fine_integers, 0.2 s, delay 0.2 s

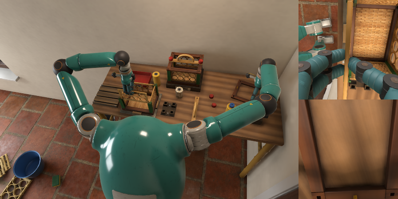R 511 -604 38, -1 0 -100, 91 -41 0, 126, tips 0 -101 126, 12 102 129, -12 102 129. L 360 115 226, -5 0 -100, 99 -14 -5, 0, tips 0 7 145, 12 -10 146, -12 -10 146. Base. Camera -303 -187 1106, 56 18 -81, 13 -98 -13
51110,-60364,3812,-26344,-17106,110,12610,0,-10095,12584,1152,10191,12880,-1152,10192,12880,35983,11545,22564,-23463,-20348,516,0,0,680,14475,1151,-1002,14624,-1151,-1015,14592,0,0,0

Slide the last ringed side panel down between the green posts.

51108,-60364,3810,-26343,-17106,110,12610,0,-10111,12566,1152,10143,12846,-1151,10143,12846,35988,11541,19795,-23467,-20348,515,25,0,-1129,13473,1151,552,13858,-1151,452,13923,-16,19,-2
